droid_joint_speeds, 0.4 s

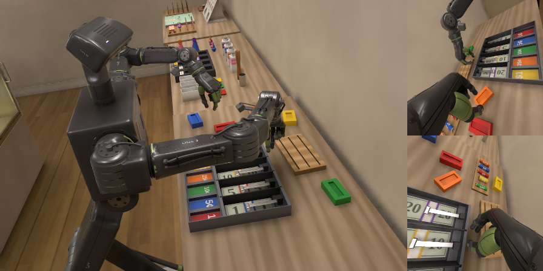R joints 87 -1 -96 60 92 -62 -4, 523 104 96, -11 -24 -97, 41 87 -26, 24, tips 15 27 124, 24 67 125, 6 67 126, -9 40 66, -21 39 59. L joints 67 97 -65 122 112 -57 -31, 354 335 184, 0 0 -100, -63 78 0, 14, tips 15 -26 124, 16 -68 125, 6 -43 74, -10 -41 66, -21 -39 60. Torso joints 453. Base. Camera 209 -928 847, 7 84 -53, 98 -16 -12

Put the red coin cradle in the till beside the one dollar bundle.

[0.00, 0.02, 0.00, 0.03, 0.00, 0.00, 0.01, 0.75, 0.000, 0.000, 0.000, 0.000, 0.000, 0.000, 0.000, 0.000, 0.000, 0.000, 0.000, 0.000, 0.000, 0.000, 0.000, 0.00, 0.00, 0.01, 0.02, -0.01, 0.00, 0.02, 0.85, 0.000, 0.000, 0.000, 0.000, 0.000, 0.000, 0.000, 0.000, 0.000, 0.000, 0.000, 0.000, 0.000, 0.000, 0.000, 0.000, 0.021, 0.102, 0.459]
